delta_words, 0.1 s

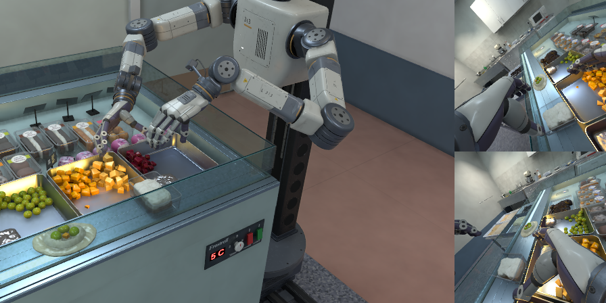R -207 754 1229, 55 47 -69, -78 0 -63, 96, tips 15 -21 118, 21 115 119, 4 116 119, -13 116 116, -28 111 97. L -92 679 1139, -21 97 -13, 75 24 62, 87, tips 15 4 124, 21 -98 126, 3 -98 125, -13 -98 122, -27 -97 106. Camera 938, 5 52 85, 100 -9 0

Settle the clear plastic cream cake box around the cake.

done
